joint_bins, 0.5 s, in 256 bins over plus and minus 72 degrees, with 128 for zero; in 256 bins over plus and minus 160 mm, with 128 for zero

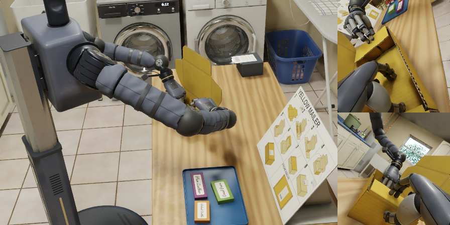R joints 52 44 -84 71 -18 55 64, 498 -117 82, 2 63 -78, 2 78 63, 37, tips 15 17 124, 24 67 125, 6 69 125, -10 41 63, -21 39 58. L joints 45 30 -68 81 -99 53 130, 493 53 17, 0 -1 -100, -8 100 -1, 59, tips 16 -9 124, 24 -83 125, 7 -84 125, -10 -40 65, -21 -39 59. Torso joints 755. Base. Camera -311 -1394 1084, 40 74 -55, 86 -51 -7

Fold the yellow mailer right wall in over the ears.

133 129 122 133 121 121 135 90 128 130 128 128 128 128 128 127 128 128 128 128 128 128 128 128 128 128 128 128 128 128 154 128 128 128 128 128 128 128 128 128 128 128 128 128 128 128 128 128 128 128
